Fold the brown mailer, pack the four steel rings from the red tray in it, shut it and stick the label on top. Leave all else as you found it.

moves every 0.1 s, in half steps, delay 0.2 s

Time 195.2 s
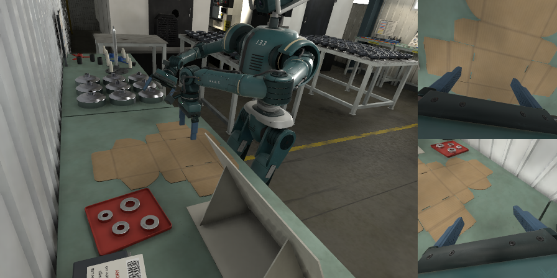C530 R449620553467562429406475522110e498581660 L494621472500600500458500591110e559558434

R504526484521532450500e452488445
R504516488522530457500e455482447
R504508493524530463500e459476449
R503502499528530467500e461472450
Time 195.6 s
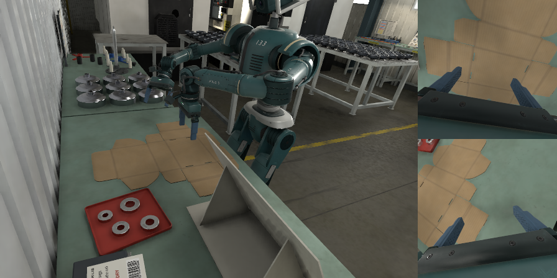C530 R450628548483581445411511544110e487580649 L494620472500600500458500591110e559558434

R501496503527530474500e464468452
R499492506527528478500e469464457
R497486510527526483500e472462458
R496482512527526487500e478466464
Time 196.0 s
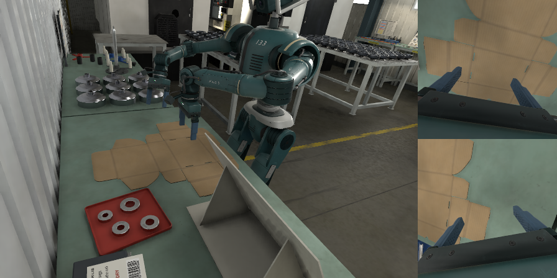C530 R451629548494593464427520565110e479575638 L494621472500600500458500591110e559559434

R495482513525524491500e481464467
R495480513522522493500e485468472
R494480512518520496500e488472476
R494482511515516497500e491474479
